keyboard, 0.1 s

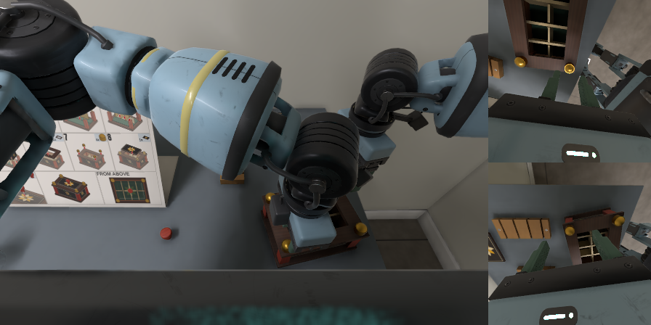R 212 396 315, 0 100 0, 25 0 -97, 83. L 84 398 171, -1 100 1, 13 1 -99, 36. Base. Head 0 50. Camera 541, 0 76 64, 100 0 0

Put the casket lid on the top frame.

R> r2 s1 q1 z17 L> r1
